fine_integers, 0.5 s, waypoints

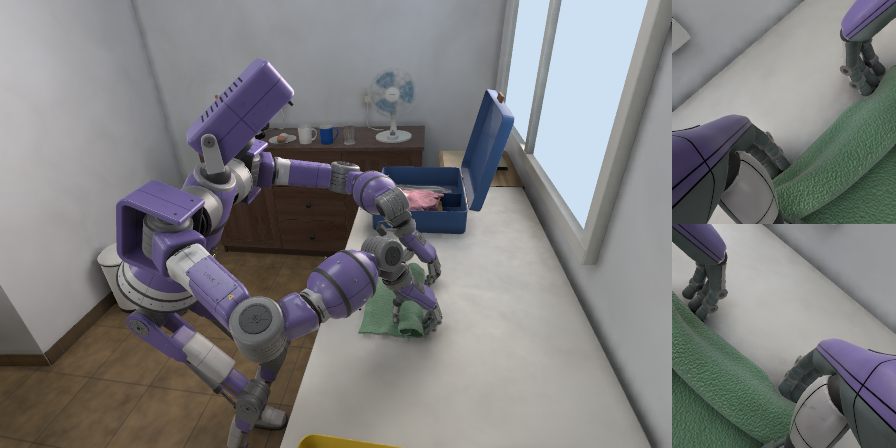R 599 -96 22, -18 0 -98, 97 19 -18, 55, tips 15 12 125, 21 82 125, 4 82 125, -13 82 122. L 597 67 23, -18 0 -98, -97 16 18, 55, tips 15 -11 125, 21 -82 125, 4 -82 125, -13 -83 121. Base. Camera 631 -801 690, -24 84 -49, 97 23 -7
59940,-9599,2244,-19103,-23099,1753,5510,1515,1201,12466,2126,8209,12530,390,8213,12521,-1292,8246,12176,59689,6719,2273,19425,-22846,-1714,5550,1504,-1146,12480,2112,-8179,12519,382,-8212,12534,-1297,-8252,12119,0,0,0

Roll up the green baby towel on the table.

59867,-9614,2068,-19392,-23425,1297,5550,1529,1183,12468,2123,8234,12531,394,8240,12523,-1288,8266,12177,59545,6730,2062,19697,-23155,-1211,5551,1493,-1117,12481,2108,-8200,12519,386,-8218,12529,-1294,-8272,12121,-4,-2,0
